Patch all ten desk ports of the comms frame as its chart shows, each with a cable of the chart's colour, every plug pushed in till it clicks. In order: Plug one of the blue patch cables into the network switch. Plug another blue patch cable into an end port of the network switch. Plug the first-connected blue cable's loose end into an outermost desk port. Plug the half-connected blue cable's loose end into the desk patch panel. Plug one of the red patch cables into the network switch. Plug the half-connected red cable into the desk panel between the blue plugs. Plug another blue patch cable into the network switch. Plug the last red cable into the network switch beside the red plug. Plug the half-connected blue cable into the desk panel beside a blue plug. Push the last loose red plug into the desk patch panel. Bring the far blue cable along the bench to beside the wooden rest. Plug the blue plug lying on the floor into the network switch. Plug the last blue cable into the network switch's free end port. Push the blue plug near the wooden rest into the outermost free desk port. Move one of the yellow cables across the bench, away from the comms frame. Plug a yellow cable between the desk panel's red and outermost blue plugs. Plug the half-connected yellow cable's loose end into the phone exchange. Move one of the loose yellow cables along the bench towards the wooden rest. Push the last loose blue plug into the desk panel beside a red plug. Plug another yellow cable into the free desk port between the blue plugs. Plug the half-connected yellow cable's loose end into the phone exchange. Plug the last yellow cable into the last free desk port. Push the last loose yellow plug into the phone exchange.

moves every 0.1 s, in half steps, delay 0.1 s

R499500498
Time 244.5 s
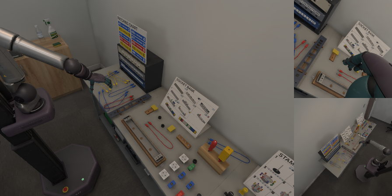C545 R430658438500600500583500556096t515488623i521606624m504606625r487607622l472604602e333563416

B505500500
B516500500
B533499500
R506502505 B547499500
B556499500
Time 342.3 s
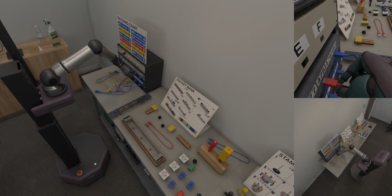C545 R470720563552580532553500415000t513537624i516555626m506544574r490540566l479539559e414623504

R513498517m500500497r500500497l501501497
R514496519m500500497r500500497
R516496518m500500497r500500497l500500498
Rm500500497r500500497l500500498
hold
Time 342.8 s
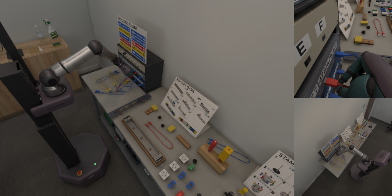C545 R471720563551580531552500415000t513538624i516555626m506544568r490540561l479540555e414624505

Rm500500497r500501497l500501498
hold
R507498510m500500498
R504498505502498499500t503507498i502488496m500500501r500500502l500500501
R499500498500500500500t502496500i500502499m500500506r500499506l500500503
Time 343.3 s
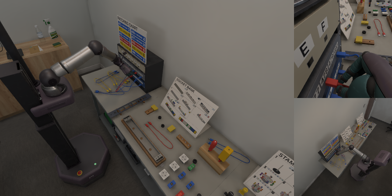C545 R471720564552580531552500415000t513539624i516555626m506544564r491541557l479541552e414625505

R499500496t502489501i499511500r500499505l501498505
R497496497t502488501i499515500m500500504l500499506
R484478488500498500500t501491501i499513499m500500502r500500502l500499504
R471456479500494500500i500504499m500500502
R462440469500482500500t500499500i500499499m500500502r500500502
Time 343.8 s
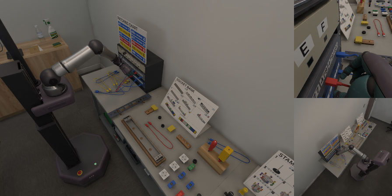C545 R470719563551580531553499415015t515526625i515569626m506544571r491540563l479539559e414623505

R461440468500470500500m500500502r499500502
R468456470500460500500m500500502
R474474476500456500500
R482488480500456500500
R484494482500454500500
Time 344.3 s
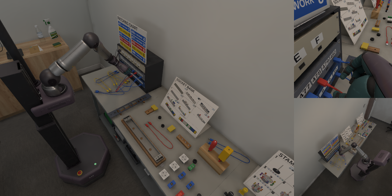C545 R463709558542580543572499430015t515526625i515568625m506544574r490540565l479539559e412607495

R485496484502454499500
R484496482501454502500
R484496482501454502500
R484496482500454500500
R485498484502454499500
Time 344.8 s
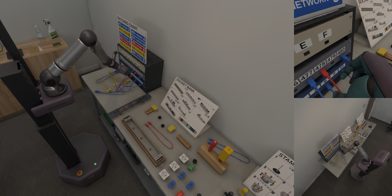C545 R459709556525580555591500459015t515526625i515568625m506544574r490540566l479539559e412600485

R485498486502454499500
R487498485500454500500
R485498484500454500500
R487498483500454500500
R485498486501454502500
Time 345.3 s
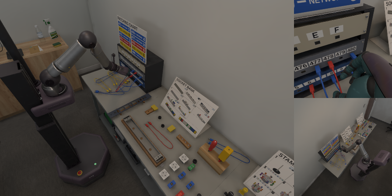C545 R455709553506580560600499492015t515526625i515568625m506544574r490540566l479539559e415597474

R486498487501454502500
R486500487502454501500
R486500487502452499500
R486498487502452499500
R486498487500454500500
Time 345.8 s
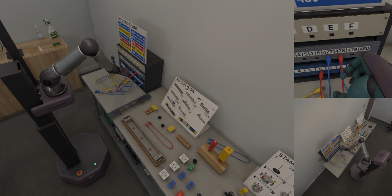C545 R451709551484580558596500526015t515526625i515568625m506544574r490540566l479539559e421600458

R486498487500454500500
R486498487502454499500
R486498489502454501500
R485498490502454501500
R485496492501454502500
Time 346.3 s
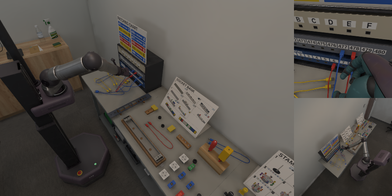C545 R448709548465580550582500557015t515526625i515568625m506544574r490540566l479539559e427611440

R485498490500454500500
R485498490500454500500
R483498490502454499500
R483498492502454501500
R483498492500454500500
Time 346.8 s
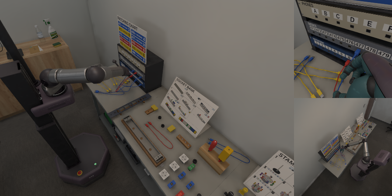C545 R444709546451580535557500582015t515526625i515568625m506544574r490540566l479539559e431626430

R483498492500456500500
R484496494500460500500
R484498494501464502500
R486496496501470502500
R488498495500474500500
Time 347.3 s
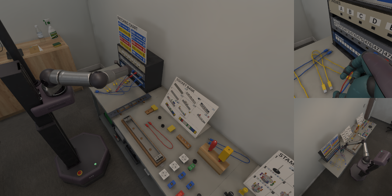C545 R441708544442579518530500595015t515526625i515568625m506544574r490540566l479539559e433636431

R491498496500480500500
R491498498500484500500
R494498500500490500500
hold
hold
